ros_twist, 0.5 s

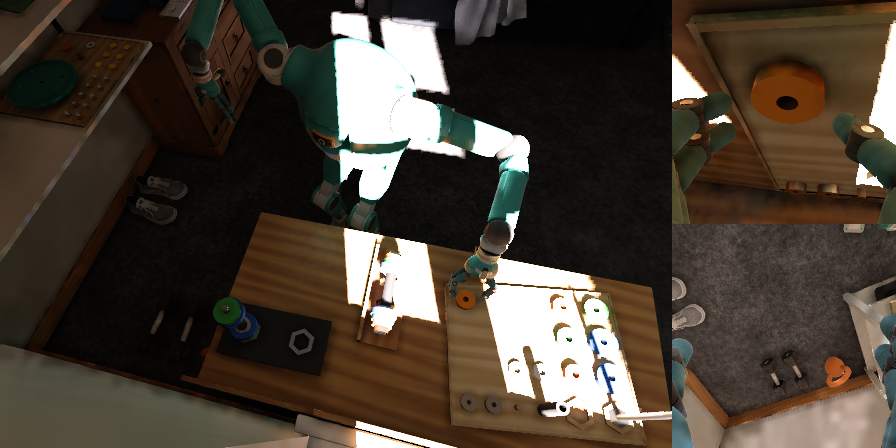R 225 -435 190, 0 -1 -100, 0 100 -1, 126, tips 0 -75 146, 12 74 147, -12 74 147. L 300 610 50, 46 9 -88, -34 94 -8, 69, tips 0 43 145, 12 -44 147, -12 -42 147. Base. Camera 799 519 1181, -37 -30 -88, -56 83 -4

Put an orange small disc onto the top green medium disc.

right_twist: {linear: {x: 0.000, y: 0.000, z: 0.000}, angular: {x: 0.00, y: 0.00, z: 0.00}}
right_gripper: {position: 0.126}
right_thumb: {thumb_x: 0.000, thumb_y: 0.000, thumb_z: 0.000}
right_index: {index_x: 0.000, index_y: 0.000, index_z: 0.000}
right_middle: {middle_x: 0.000, middle_y: 0.000, middle_z: 0.000}
left_twist: {linear: {x: 0.009, y: 0.001, z: -0.039}, angular: {x: 0.00, y: 0.00, z: -0.02}}
left_gripper: {position: 0.068}
left_thumb: {thumb_x: 0.000, thumb_y: 0.015, thumb_z: 0.000}
left_index: {index_x: 0.000, index_y: -0.007, index_z: -0.002}
left_middle: {middle_x: 0.000, middle_y: -0.011, middle_z: 0.000}
cmd_vel: {linear: {x: 0.000, y: 0.000}, angular: {z: 0.000}}
